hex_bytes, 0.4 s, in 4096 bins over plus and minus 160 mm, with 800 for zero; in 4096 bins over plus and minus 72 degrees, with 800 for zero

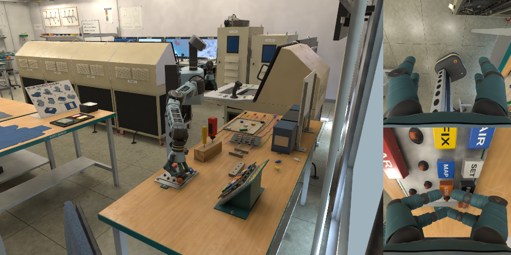R -88 674 1125, -11 98 -18, 85 0 -52, 11, tips 19 -14 109, 19 13 109, -19 5 108, -19 -5 108. L 159 505 2401, 0 100 1, 87 0 -50, 112, tips 19 66 131, 19 -66 131, -19 -66 131, -19 66 131. Base. Camera 703, 0 35 94, 100 1 0

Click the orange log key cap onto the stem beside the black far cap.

8047FD7F3800800800CC180075184E8008D886E8008F68718007108718067FD803800800800000800800800800800800800800800800800800800800800
